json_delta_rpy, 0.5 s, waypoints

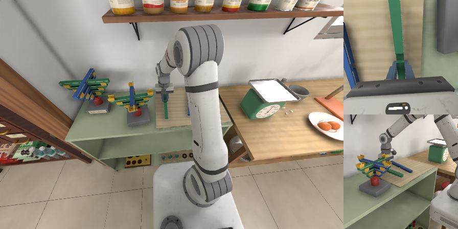R 575 125 55, 1 0 -100, 1 100 0, 19. Base. Camera -1 142 610, 62 -7 -78, -11 -99 0

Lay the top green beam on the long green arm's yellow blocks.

{"arm": {"position": {"x": -72.0, "y": 10.4, "z": 143.9}, "rotation": {"roll": 0.1, "pitch": 0.0, "yaw": -19.8}, "grip": 0.00}, "base": {"forward": 0.1, "left": 0.0, "turn_left": 0.0}}
